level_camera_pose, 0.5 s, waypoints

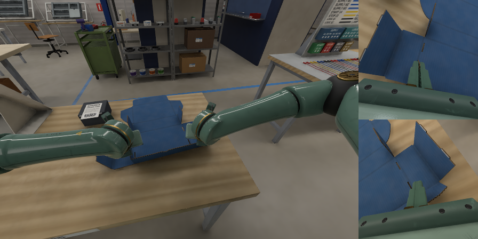R 80 422 368, 1 81 58, 100 4 -8, 0. L -193 421 320, -19 82 55, 93 -4 37, 2. Base. Head -11 42. Camera 1346, 0 67 74, 100 0 0
R520606342501581558600504492000 L452605330481582555593496537002 B500500500 E500500

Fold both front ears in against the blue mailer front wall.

R518605342494581558600502507000 L454605331488582556597498524000
